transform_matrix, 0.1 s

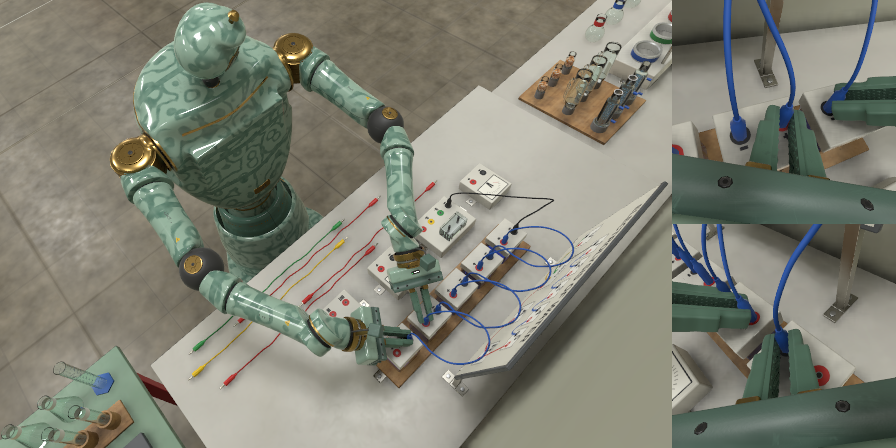R 792 -58 887, 49 66 -57, 80 -60 0, 10. L 789 10 886, 71 -40 -58, -49 -87 0, 10. Base. Camera 968 -283 1854, -44 28 -85, 68 73 -11
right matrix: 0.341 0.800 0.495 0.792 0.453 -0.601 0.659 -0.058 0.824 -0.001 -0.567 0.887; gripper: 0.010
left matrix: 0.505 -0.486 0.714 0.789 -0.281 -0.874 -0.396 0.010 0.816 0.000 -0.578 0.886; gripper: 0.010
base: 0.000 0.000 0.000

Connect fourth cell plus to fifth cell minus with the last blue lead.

right matrix: 0.340 0.800 0.495 0.792 0.451 -0.600 0.661 -0.057 0.825 -0.001 -0.565 0.888; gripper: 0.000
left matrix: 0.501 -0.488 0.715 0.788 -0.280 -0.873 -0.400 0.009 0.819 0.001 -0.573 0.889; gripper: 0.000
